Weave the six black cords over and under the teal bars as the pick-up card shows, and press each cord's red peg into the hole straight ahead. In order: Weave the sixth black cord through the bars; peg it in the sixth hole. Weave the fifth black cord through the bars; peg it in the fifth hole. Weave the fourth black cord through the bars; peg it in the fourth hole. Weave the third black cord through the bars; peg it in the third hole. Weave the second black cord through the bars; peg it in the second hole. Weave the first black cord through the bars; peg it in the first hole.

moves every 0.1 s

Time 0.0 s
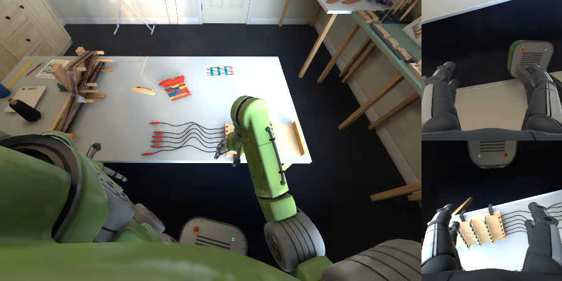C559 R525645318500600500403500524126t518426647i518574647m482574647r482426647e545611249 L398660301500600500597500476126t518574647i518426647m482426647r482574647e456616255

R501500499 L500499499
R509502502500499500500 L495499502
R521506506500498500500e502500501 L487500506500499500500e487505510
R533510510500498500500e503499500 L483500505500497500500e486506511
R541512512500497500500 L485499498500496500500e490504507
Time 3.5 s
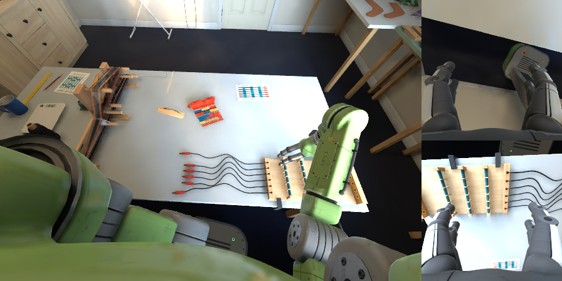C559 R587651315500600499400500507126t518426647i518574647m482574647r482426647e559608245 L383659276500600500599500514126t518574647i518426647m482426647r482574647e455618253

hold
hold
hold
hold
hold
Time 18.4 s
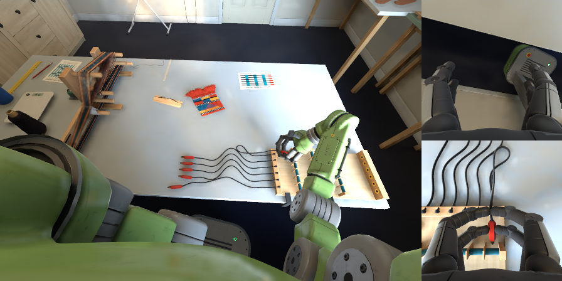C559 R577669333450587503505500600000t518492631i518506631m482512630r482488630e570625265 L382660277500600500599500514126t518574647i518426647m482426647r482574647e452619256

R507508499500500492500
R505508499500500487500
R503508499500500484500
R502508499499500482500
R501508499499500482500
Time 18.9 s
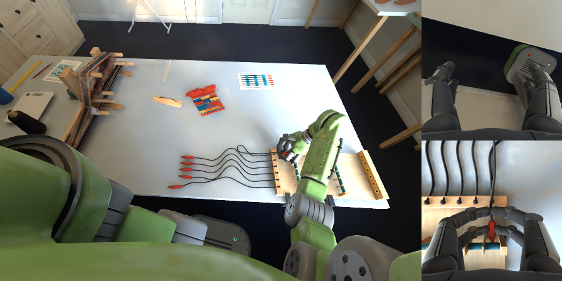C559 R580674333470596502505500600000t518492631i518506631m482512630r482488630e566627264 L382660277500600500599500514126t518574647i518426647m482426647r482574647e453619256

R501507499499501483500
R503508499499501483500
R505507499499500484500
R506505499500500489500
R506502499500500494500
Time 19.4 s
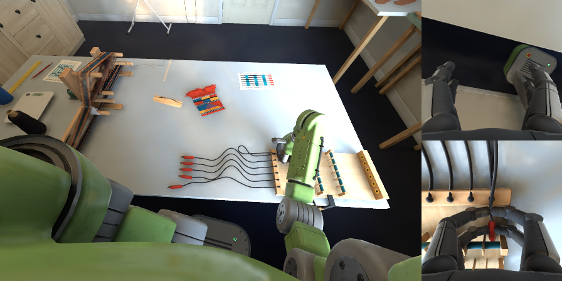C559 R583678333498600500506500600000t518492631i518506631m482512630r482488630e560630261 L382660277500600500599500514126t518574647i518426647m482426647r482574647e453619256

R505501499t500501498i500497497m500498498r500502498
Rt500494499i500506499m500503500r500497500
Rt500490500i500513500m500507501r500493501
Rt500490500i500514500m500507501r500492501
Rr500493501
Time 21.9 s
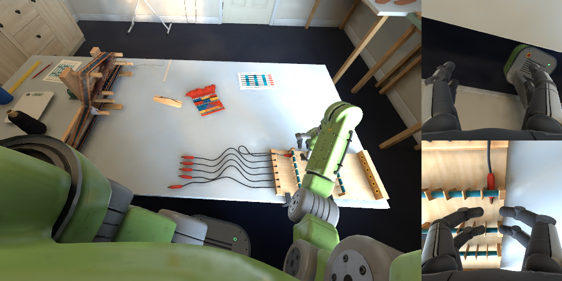C559 R603668332500600500506500600023t518480630i518520630m482520631r482480630e568624266 L382660277500600500599500514126t518574647i518426647m482426647r482574647e453619256

R498523499500501499500
R498517500
R498513499
R498510499501500500500
R499506499
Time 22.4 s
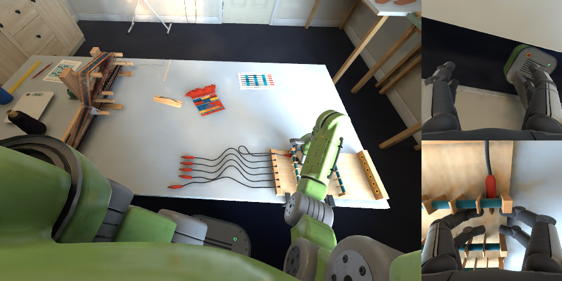C559 R602678332500600500507500600023t518480630i518520630m482520631r482481630e567628264 L382660277500600500599500514126t518574647i518426647m482426647r482574647e453619256

hold
hold
Rt500502500i500497500m500497500r500503500
Rt500504500i500495500m500495500r500505500
Rt500504500m500495500r500505500
Rt500504500i500495500m500495500r500505500
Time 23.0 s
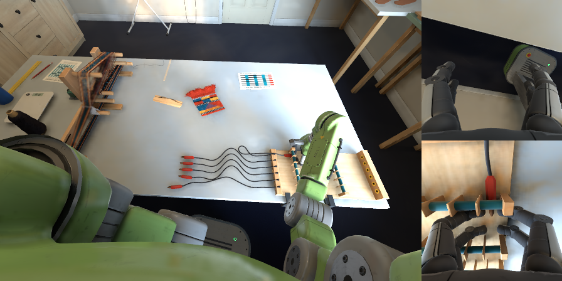C559 R602678332500600500507500600016t518484630i518516630m482516631r482484631e567629264 L382660277500600500599500514126t518574647i518426647m482426647r482574647e453619256

Rt500503500i500495500m500495500r500505500
Rt500503500i500495500m500495500r500505500
Rt500503500i500495500m500495500r500505500
Rt500504500i500495500m500495500r500505500
Rt500504500i500495500m500495500r500505500
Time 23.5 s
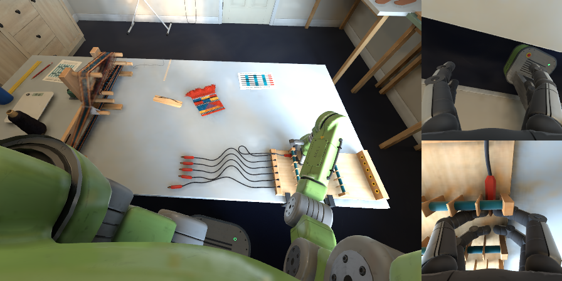C559 R602678332500600500507500600005t518488631i518509631m482509631r482491631e567629264 L382660277500600500599500514126t518574647i518426647m482426647r482574647e453619256

Rt500499500i500499500m500497500r500502500
Rt500501499i500497498m500498498r500502498
Rt500503497i500494495m500495496r500505496
Ri500494496
Rt500505498i500494497m500494497r500506497
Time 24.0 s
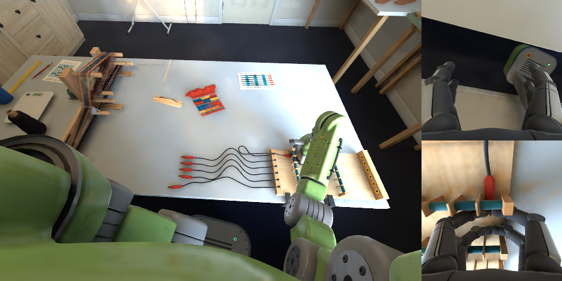C559 R602678332500600500507500600002t518489630i518508630m482506629r482494629e567629264 L382660277500600500599500514126t518574647i518426647m482426647r482574647e453619256

Rt500503499i500496499m500497499r500503499
Rt500502500i500497500m500498500r500502500
Ri500497499m500498499
hold
R503496499500500497500
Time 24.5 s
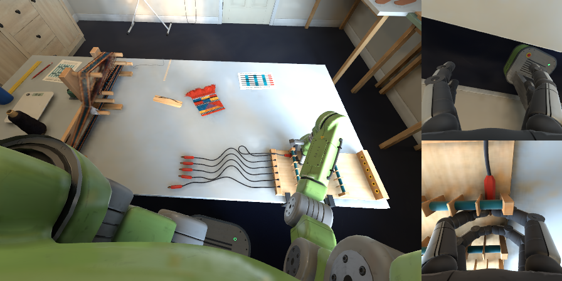C559 R602678332500600500507500600002t518489631i518508631m482506630r482494630e567629264 L382660277500600500599500514126t518574647i518426647m482426647r482574647e453619256

R506491499500500494500
R506488499499500488500
R504488499499500484500
R503490499499500481500
R502490500499500480500
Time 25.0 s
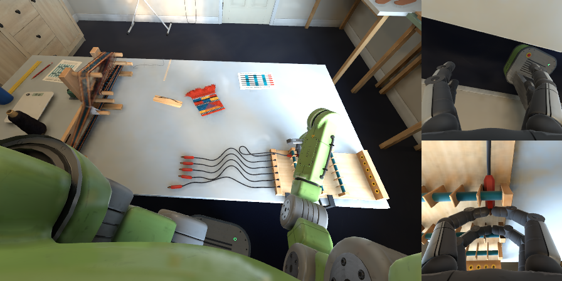C559 R605673332522598499506500600002t518489631i518508631m482506630r482494630e563629263 L382660277500600500599500514126t518574647i518426647m482426647r482574647e453619256

R503490499499500481500
R506489499499500482500
R511487498499500486500
R515486499499499492500
R516489502499494502500
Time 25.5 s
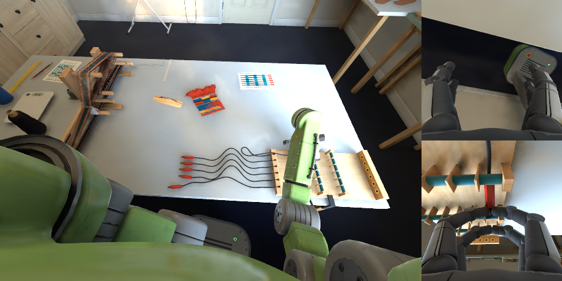C559 R610667332547588497506500600002t518489631i518508631m482506630r482494630e559630261 L382660277500600500599500514126t518574647i518426647m482426647r482574647e453619256

R515494506498487511500
R514497510496479520500
R514498514494472526500
R513497517493467526500
R510498518494463522500
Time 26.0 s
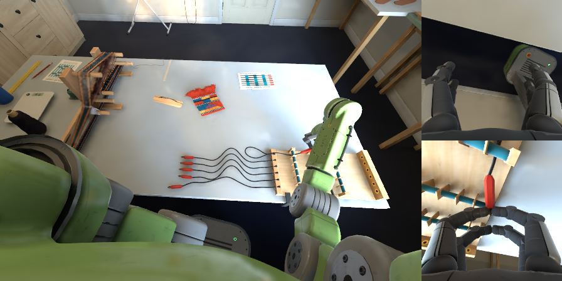C559 R616666338514599502465504594002t518489631i518508631m482506630r482494630e572621271 L382660277500600500599500514126t518574647i518426647m482426647r482574647e453619256

R505498518496460514500t500503498i500496498m500496498r500504498
R501498517498457507500
R497498515499456502500t500504498i500495497m500495497r500505497
R494499512500456500500i500494497
R492499508501456500500
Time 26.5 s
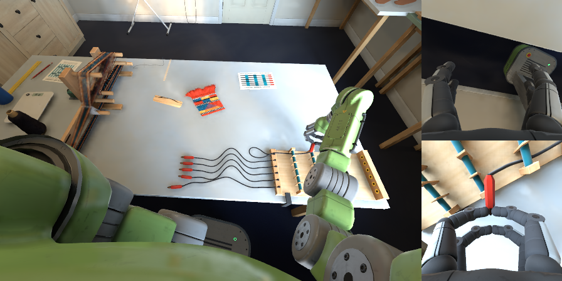C559 R616665346500600500410500543002t518490631i518508631m482506630r482494630e578612280 L382660277500600500599500514126t518574647i518426647m482426647r482574647e453619256

R491499504501456500500t500505497i500493496m500494497r500506497
R491499500500455499500
R491500496500455499500
R491499492500456500500
R492499488500456500500
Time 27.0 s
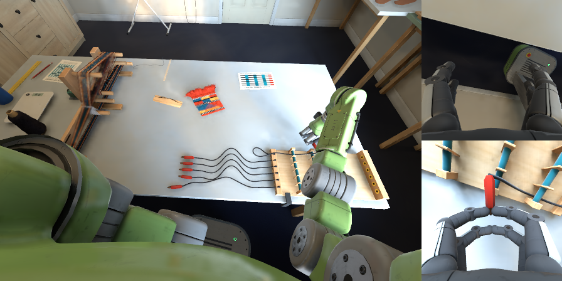C559 R612665346500600500406500465002t518490631i518508631m482506630r482494630e575611279 L382660277500600500599500514126t518574647i518426647m482426647r482574647e453619256

R495499485501456501500
R498499482502457504500
R502497481504460509500
R505495481506464514500
R508494481507468518500
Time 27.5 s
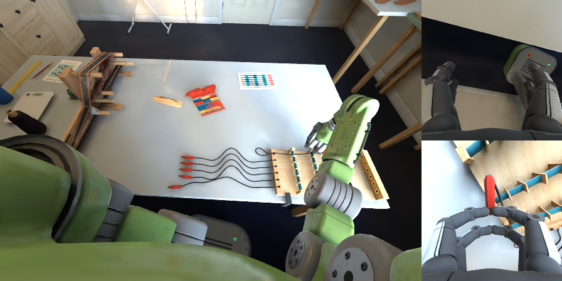C559 R611664338488599503455497411002t518490631i518508631m482506630r482494630e577610272 L382660277500600500599500514126t518574647i518426647m482426647r482574647e453619256

R509494482508471520500
R509494485507475519500
R507495488505481515500
R503497493503489509500e514482505 Le500501500
Re506490503
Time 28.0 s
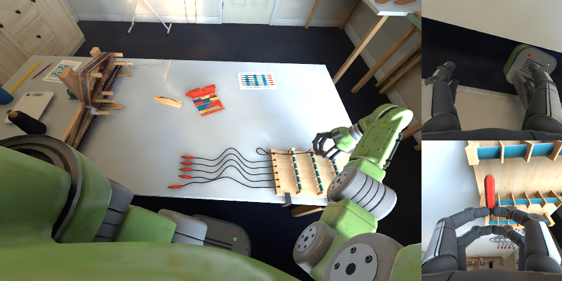C559 R613662331458591503492500400002t518490631i518508631m482506630r482494630e587602272 L382660277500600500599500514126t518574647i518426647m482426647r482574647e452620256

R499498499500499500500t500503498i500495497m500496498r500504498
Ri500496498m500497499r500503499
R500499499
R500500499500500500500
R501501499500500501500
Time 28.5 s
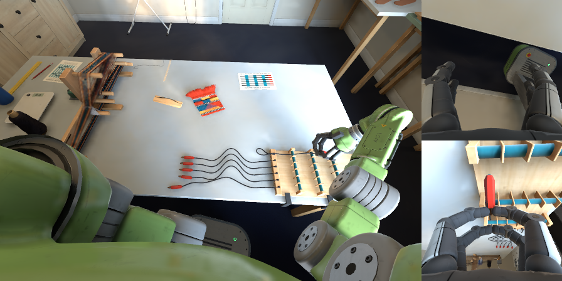C559 R613662331458591503493500400002t518490631i518508631m482506630r482494630e588601273 L382661277500600500599500514126t518574647i518426647m482426647r482574647e452620256

R504506499500500506500
R507511498501499511500e521502508
R511512497501499511500
R515511497500500507500
R514508498500501501500
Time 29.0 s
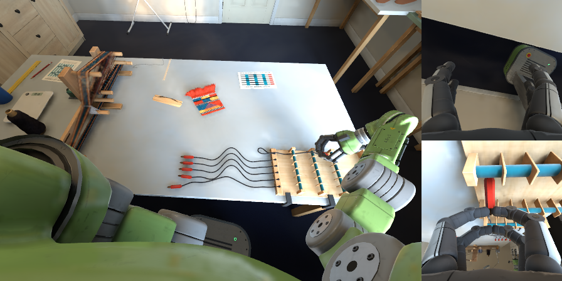C559 R617666330446584503494500400002t518490631i518508631m482506631r482494630e597599276 L382659277500600500599500514126t518574647i518426647m482426647r482574647e452619256

R510508498500500496500
R506508499500500490500
R505509499500500486500
R502509499500500484500
R502508499499500482500
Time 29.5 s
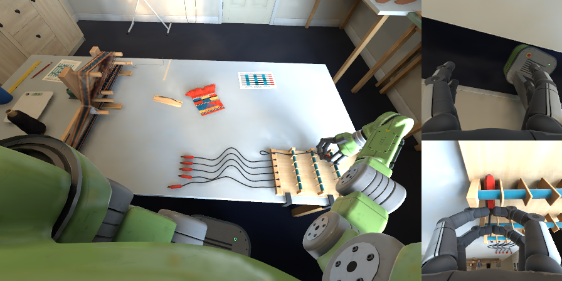C559 R622671330461592502494500400002t518490631i518508631m482506631r482494630e593604274 L382659277500600500599500514126t518574647i518426647m482426647r482574647e452619256

R501507499499500482500
R501507500499500482500
R501507500499500482500
R502507499499500483500
R505505499500500487500
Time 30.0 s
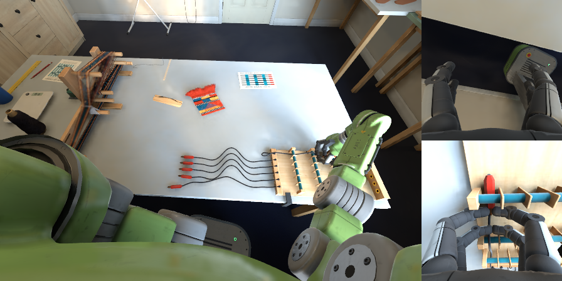C559 R624675330492600500494500400002t518490631i518508631m482506631r482494630e581612270 L382659277500600500599500514126t518574647i518426647m482426647r482574647e452619256

R506503499500500492500t500502499
R505502499500500496500t500500499i500500499m500501499r500499499
Rt500495500i500506500m500508500r500492500
Rt500492500i500511500m500512500r500487500
Rt500492500i500512500m500511500
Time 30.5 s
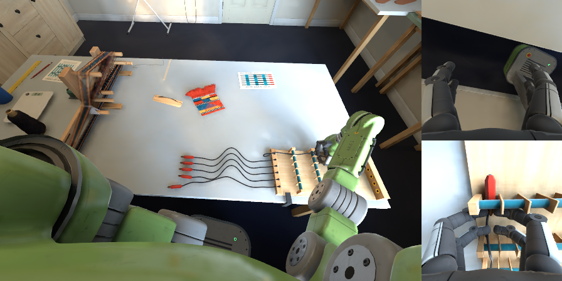C559 R626676330500600500494500400010t518485630i518512631m482512630r482488630e579613269 L382659277500600500599500514126t518574647i518426647m482426647r482574647e452619256

Rt500495500i500510500
Ri500507500
hold
R499497499
R498489500
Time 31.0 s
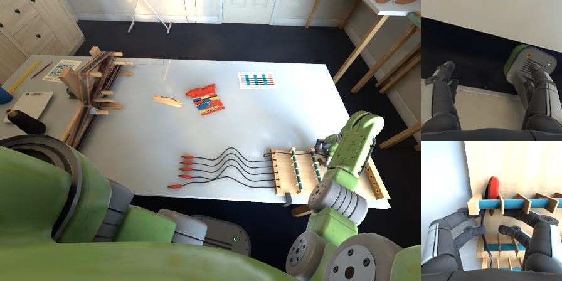C559 R626676330500600500494500400026t518480630i518523631m482519630r482481630e579613269 L382659277500600500599500514126t518574647i518426647m482426647r482574647e452619256

R498479501i500498500
R500475500i500497500
R503477499
R510483499i500498500
R519489499
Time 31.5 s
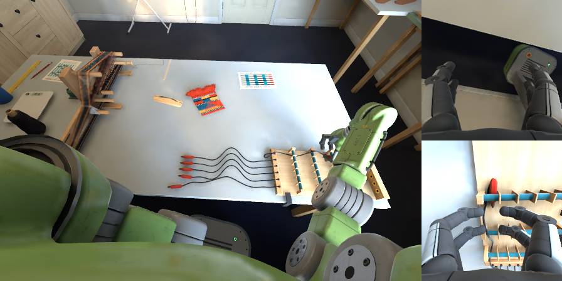C559 R628666330500600500494500400024t518480630i518520631m482519630r482481630e580609270 L382659277500600500599500514126t518574647i518426647m482426647r482574647e453619256

R530496498
R537500497
R535501497
R526500498
R515500498
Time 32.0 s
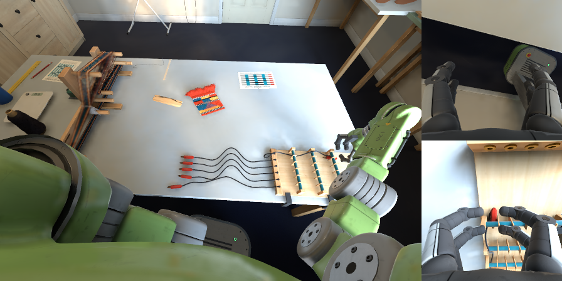C559 R643665329499600500494500400023t518480630i518520631m482519630r482481630e590604274 L382659277500600500599500514126t518574647i518426647m482426647r482574647e452619256

hold
R500499499
hold
hold
R500499500
hold
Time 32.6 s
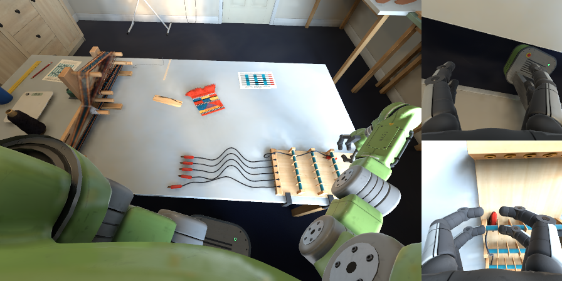C559 R645665329500600500494500400023t518480630i518520631m482519630r482481630e591604274 L382659277500600500599500514126t518574647i518426647m482426647r482574647e452619256

R499501499
R498510497500502500500
R497520496500504500500
R497522496500504499500
R498519497500503499500
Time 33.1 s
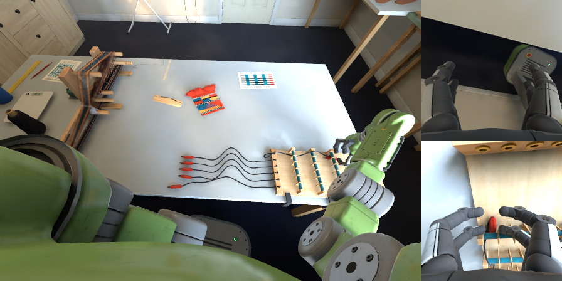C559 R644673328500600500490500401023t518480630i518520631m482519630r482481630e590607273 L382659277500600500599500514126t518574647i518426647m482426647r482574647e452619256

R499514498500502500500
R499510499
R499505499
hold
hold
Rt500503500i500497500m500498500r500503500
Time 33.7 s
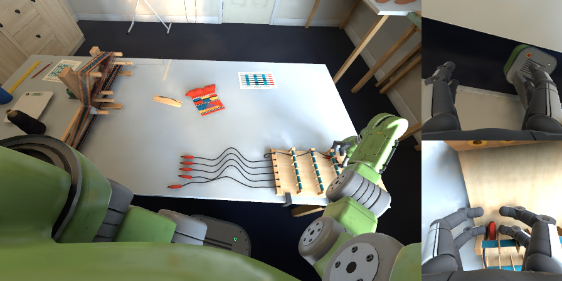C559 R644677328500600500488500401023t518480630i518520631m482519630r482481630e590609273 L382659277500600500599500514126t518574647i518426647m482426647r482574647e452619256

Rt500505500i500495500m500496500r500505500
Ri500495500m500496500
Rt500504500i500495500m500495500r500505500
Rt500503500i500495500m500495500r500505500
Rt500503500i500495500r500505500
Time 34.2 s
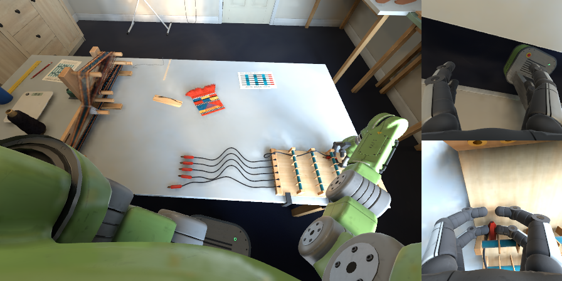C559 R644677328500600500488500401009t518487630i518512631m482513630r482488631e590609273 L382659277500600500599500514126t518574647i518426647m482426647r482574647e452619256

Rt500503500i500495500m500495500r500505500
Rt500503500i500495500m500501500r500500499
R499500499t500504500i500495500m500500499r500500499
Rt500504500i500495500m500500499
Rt500504500i500495500
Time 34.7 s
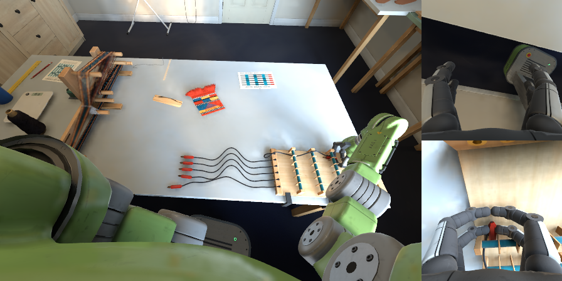C559 R644677328500600500488500401000t518492631i518506631m482513630r482488630e590609273 L382659277500600500599500514126t518574647i518426647m482426647r482574647e452619256

Rt500504500i500495500
Rt500504499i500494499
Rt500501498i500496497m500497499r500503499
hold
Rt500502498i500495497m500496499r500504499
Rt500504498i500495497m500495498r500505498
Rt500505498i500493496m500493497r500507497
R500499500500500499500t500505497
R503496500500497496500
R506493501499495492500
R505491501499496487500r500507496
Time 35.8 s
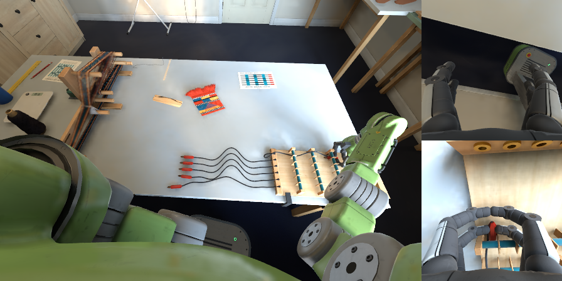C559 R645676328505600499492500400000t518493630i518504631m482513631r482488631e589610273 L382659277500600500599500514126t518574647i518426647m482426647r482574647e452619256

R503490501499498483500
R502490501499499481500
R502490501499500481500t500503499i500495497m500495498r500505498
R502490501499500481500t500501499i500497498m500496498r500504498
R503490501499500482500
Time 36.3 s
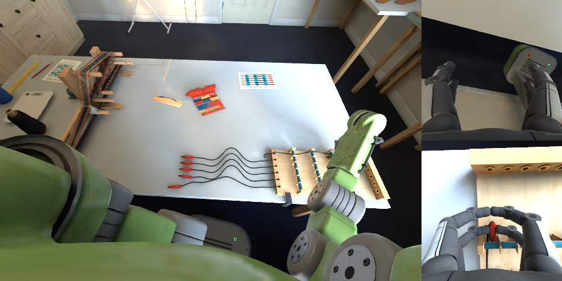C559 R648671329537593498494500400000t518492631i518504631m482513631r482488631e579616269 L382659277500600500599500514126t518574647i518426647m482426647r482574647e452619256

R509488500499500487500
R514487498500501493500
R515488498502506503500
R510493498504513512500
R506495499507522520500
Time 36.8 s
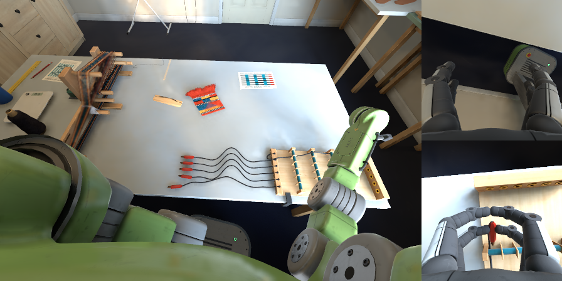C559 R654665329541591495485502401000t518492631i518504631m482513631r482488631e581614271 L382659277500600500599500514126t518574647i518426647m482426647r482574647e452619256

R502496499509528525500t500501499i500498498
R500496498509533525500
R499497497509536521500
R498497497507539513500
R497498497504541506500
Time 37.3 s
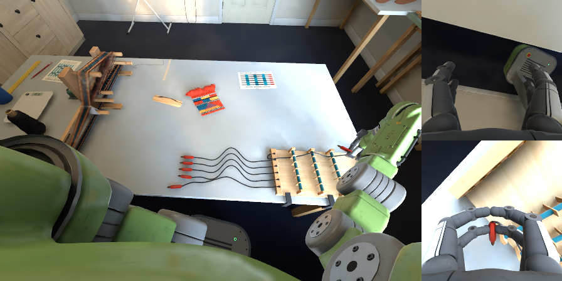C559 R653665328503600499430501428000t518492630i518505631m482513631r482488631e595604275 L382659277500600500599500514126t518574647i518426647m482426647r482574647e452619256

R496499498502543502500
R496499499501543501500
R496499499500543500500
R497499499500543500500
R497500500500543500500
